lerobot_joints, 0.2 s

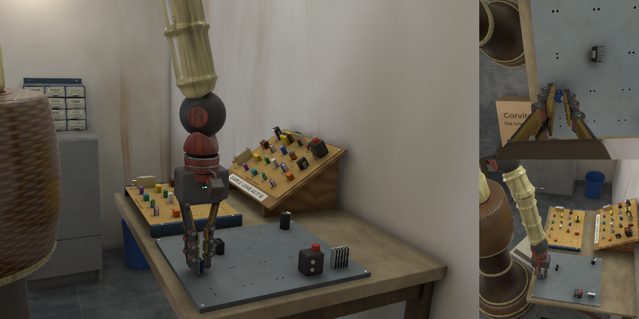R joints 51 31 49 88 0 12 -122, 332 -368 30, 0 0 -100, 95 -31 0, 14. Torso joints 413. Camera -152 -984 412, 67 71 -23, 73 -68 4
{"j1.pos": 50.7, "j2.pos": 31.1, "j3.pos": 48.5, "j4.pos": 88.0, "j5.pos": -0.2, "j6.pos": 12.2, "j7.pos": -122.5, "grip.pos": 11, "t1.pos": 412.6}

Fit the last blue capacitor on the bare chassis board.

{"j1.pos": 49.6, "j2.pos": 27.2, "j3.pos": 48.3, "j4.pos": 91.1, "j5.pos": 1.1, "j6.pos": 12.9, "j7.pos": -119.2, "grip.pos": 6, "t1.pos": 412.7}
